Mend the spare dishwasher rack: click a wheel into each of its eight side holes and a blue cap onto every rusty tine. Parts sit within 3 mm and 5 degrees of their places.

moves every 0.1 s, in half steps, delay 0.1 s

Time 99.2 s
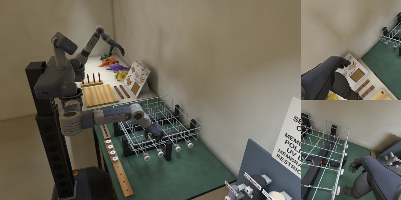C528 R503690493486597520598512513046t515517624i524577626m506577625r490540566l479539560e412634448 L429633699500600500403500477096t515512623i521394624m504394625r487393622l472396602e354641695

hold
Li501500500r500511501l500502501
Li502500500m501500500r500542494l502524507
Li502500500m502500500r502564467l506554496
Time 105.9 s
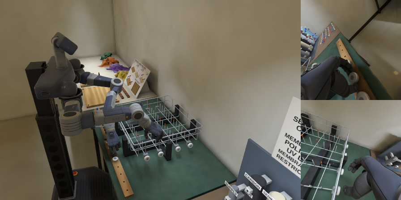C528 R503690493486597520598512513046t515517624i524577626m506577625r490540566l479539560e412634448 L440737516507600502469500595031t515477624i524431625m506431625r490460566l479461559e437665615

L496462501499498501500t500490498i499506499m500505499r500500497
L493442504497494506500t500490498i500507499m500506498r500500497l501499498
L491424508494488511500t501489498l501499498e506470519
L492406515491478519500t501489497r500500497l500500498e507462531
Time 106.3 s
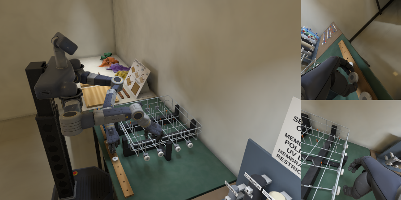C528 R503690493486597520598512513046t515517624i524577626m506577625r490540566l479539560e412634448 L439730516505600501467501595029t515475624i524431625m506432625r490460562l479460556e438662617

L489398524488470528500t501488497r500500497l500500498e504470540
L486400535483462535500t501487497i499507498m500506498l500500498e500480555
L486410546482458539500t501486497i498508498m500507498r500499497l500499498e495488568
L483426570482458539500t501485496l500499498e486500590
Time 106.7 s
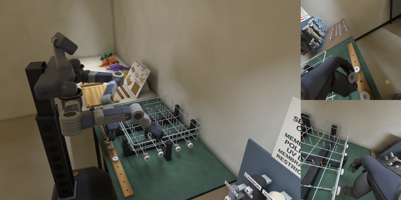C528 R503690493486597520598512513046t515517624i524577626m506577625r490540566l479539560e412634448 L437708520486599490447501585028t515475624i524431626m506432625r490460559l479460553e439655627

L481438594483460538500e472510611
L479450612483460538500i499508498r500499499l500499499e453520626
L479460624483462535500e432526635
L479468627485466533500e412530631
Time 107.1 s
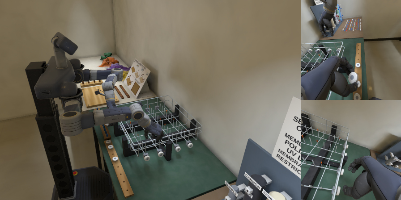C528 R503690493486597520598512513046t515517624i524577626m506577625r490540566l479539560e412634448 L432693539465588469424492564028t515475624i523432625m506432625r490459557l478459551e433657651

L479474627486468532500r499499499e393534622
L479480629488470531500e372536612
L479484629488470528500e352538597
L480488631488472528500e340540572
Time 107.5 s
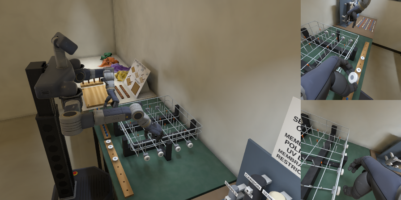C528 R503690493486597520598512513046t515517624i524577626m506577625r490540566l479539560e412634448 L428687567456574449413478544028t515475624i524432625m506432625r490458556l478458551e409664679

L480490631488472528500e334536551
L481494632486468529500e335534526
L483500631483466532500e344532503
L487510627483464535500e363524488
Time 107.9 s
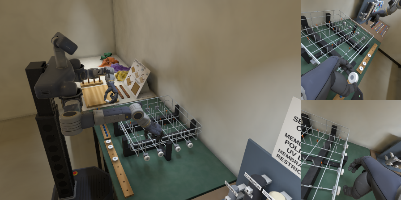C528 R503690493486597520598512513046t515517624i524577626m506577625r490540566l479539560e412634448 L424684595456558432411462525028t515475624i524432625m506432625r490458556l478458551e372673691

L492520623483460538500e388516479
L496530607482458539500e412512476
L501540589482458539500e437508477
L508552570482460539500e457510480
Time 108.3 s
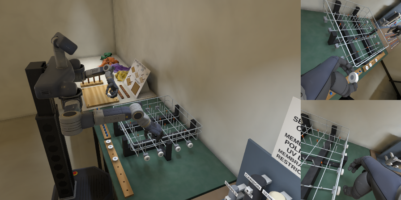C528 R503690493486597520598511513046t515517624i524577626m506577625r490540566l479539560e412634448 L423687620467536413420440505028t515475624i524432625m506432625r490458556l478458551e346677687

L511560550482460539500e468512483
L516568529483458538500
L521576513483458538500
L524582502483458538500
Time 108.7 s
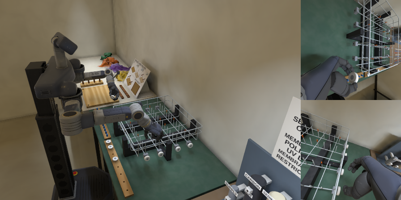C528 R503690493486597519598512513046t515517624i524577626m506577625r490540566l479539560e412634448 L427699631489516402442419493028t515475624i524432625m506432625r490458556l478458551e338680682

L527586494483458538500
L529586484483460538500e506524486
L530580477486462535500e513522491
L528562468492474524500e517522492
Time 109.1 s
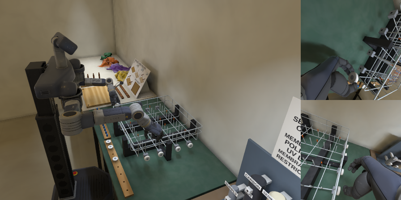C528 R503690493486597519598512513046t515517624i524577626m506577625r490540566l479539560e412634448 L434718630519503402471405492028t515475624i524432625m506432625r490458556l478458551e337687678

L521540464495486513500e519520494
L511520476497492506500e511510498
hold
hold
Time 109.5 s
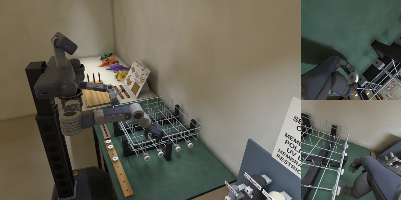C528 R503690493486597520598512513046t515517624i524577626m506577625r490540566l479539560e412634448 L440728624532501405484401494028t515475624i524432625m506432625r490458556l478458551e341691677

hold
L502498490503500500500
L506498480
L508498476503500500500
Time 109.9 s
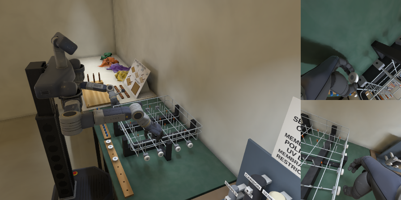C528 R503690493486597519598512513046t515517624i524577626m506577625r490540566l479539560e412634448 L440728623532502405484401493028t515475624i524432625m506432625r490458556l478458551e341691677

L506498478
L506498480
L505500485
L503500486
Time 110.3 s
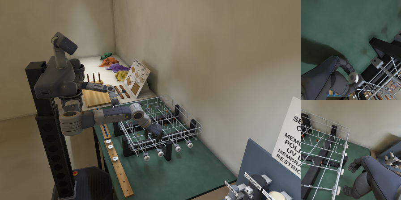C528 R503690493486597520598512513046t515517624i524577626m506577625r490540566l479539560e412634448 L442727618532503405484402492028t515475624i524432625m506432625r490458556l478458551e344691677

L503498489
L500500494
L499500499
hold
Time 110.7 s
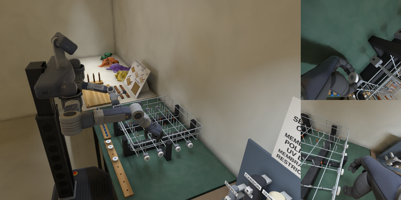C528 R503690493486597520598512513046t515517624i524577626m506577625r490540566l479539560e412634448 L443728616532503405484402492028t515475624i524431625m506432625r490458556l478458551e345692677

hold
L499498499t500493499i500504499m500504499
Lt500499500i500501500m500501500
Lt500502500i500499500m500499500
Lt500503500i500497500m500497500
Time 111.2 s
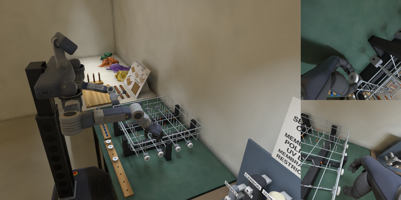C528 R503690493486597519598512513046t515517624i524577626m506577625r490540566l479539560e412634448 L443728616532503405484402492030t515476624i524431626m506432625r490458556l478458551e345692677

L499500501t500504500i500496500m500496500
L496500504t500507500i500492500m500492500r500501502l500501501
L492498512500498500500i500494500r501503503l500500503
L488494519497496500500r500501506l500501504
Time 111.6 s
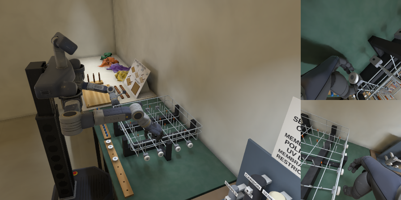C528 R503690493486597520598512513046t515517624i524577626m506577625r490540566l479539560e412634448 L443727616533503405484402492042t515481624i524424626m506425626r490458557l478459552e345692677

L488484517497494500500r500501504
L490474510499492499500r500500503l501502505
L491470503497494497500r500500502l501502503
L494472497497496500500r500500502l501501503
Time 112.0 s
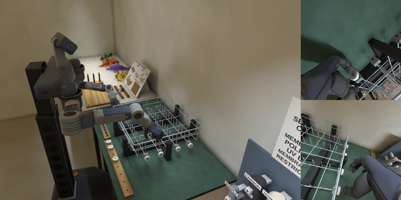C528 R503690493486597520598512513046t515517624i524577626m506577625r490540566l479539560e412634448 L441723619537501407484402492047t515484624i524422626m506422625r490460562l478460557e340691677

L499482493r500500502
L502492487r500500502l500500501
L504494480r500500502l500500501
L505492470499500499500
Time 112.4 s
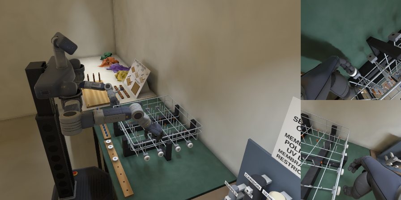C528 R503690493486597519598512513046t515517624i524577626m506577625r490540566l479539560e412634448 L441720618539501408485401493047t515484624i524422625m506423625r490460565l479461559e339690677

L507492463i500501500
L507492458
L507490458
hold
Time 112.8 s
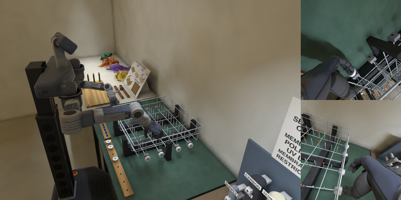C528 R502689495486597519598511513046t515517624i524577626m506577625r490540566l479539560e412634448 L441720616540503408486401491045t515484624i523423625m506424624r490460566l478461560e341690678

Lm501498502
Li500499501
Lm501497502
L510490458m501497503e514510498
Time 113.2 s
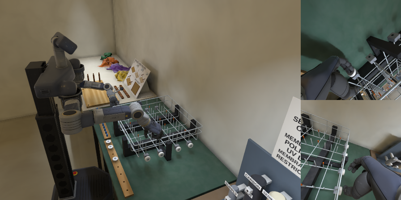C528 R502689494486597519598511513046t515517624i524577626m506577625r490540566l479539560e412634448 L441720616540504408486401489046t515484624i523423625m506424624r490460566l478461560e341689678

L510490455m501496503
Li501499502
hold
Li501498502m501495504
L510490452
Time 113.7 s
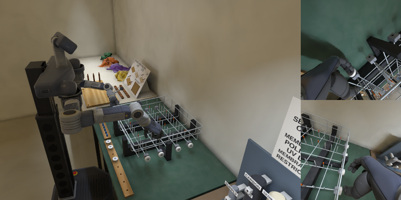C528 R502689494486597519598511513046t515517624i524577626m506577625r490540566l479539560e412634448 L441720616540505409487402489045t515484624i523424625m506424624r490460566l478461560e342688679

L510490458m501494503
L503494483
L492496512490506493500i501497501m501494503
L480484538496510490500
L468466557502516485500i500500499m500499500
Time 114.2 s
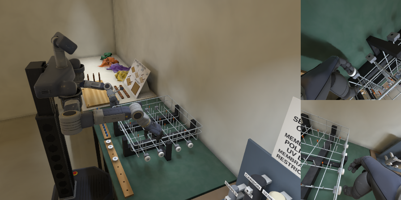C528 R503690493486597520598512513046t515517624i524577626m506577625r490540566l479539560e412634448 L441719617538502408485402491048t515484624i524421627m507420627r490460566l478461560e340688678

L460444557508526473500i500502499m499503498
L459428544514538465500m499504498
L464424528517542462500
L468426513517544462500
